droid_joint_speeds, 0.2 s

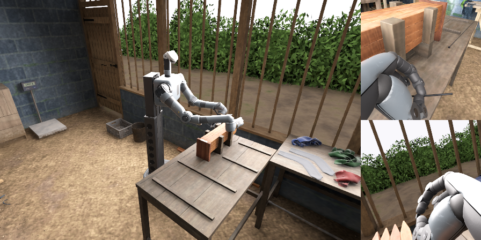R joints 45 15 3 56 88 -72 -18, 694 -63 1025, -25 84 -48, 85 43 31, 0, tips 17 36 107, 25 54 109, 6 44 66, -13 42 58. L joints 23 18 -22 86 76 -87 -21, 473 27 875, -58 -26 -77, -42 91 0, 0, tips 16 -40 108, 24 -49 109, 6 -45 63, -14 -43 56. Torso joints 728. Base. Camera 719 -1724 1815, -27 86 -44, 95 30 0

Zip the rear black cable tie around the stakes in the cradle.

[0.05, 0.06, -0.26, 0.22, -0.22, -0.15, -0.14, 1.00, 0.000, 0.000, 0.000, 0.000, 0.000, 0.000, 0.000, 0.000, 0.000, 0.000, 0.000, 0.000, 0.05, -0.10, 0.32, -0.40, 0.44, -0.13, 0.27, 1.00, 0.000, 0.000, 0.000, 0.000, 0.000, 0.000, 0.000, 0.000, 0.000, 0.000, 0.000, 0.000, 0.000, 0.000, 0.000, 0.00]
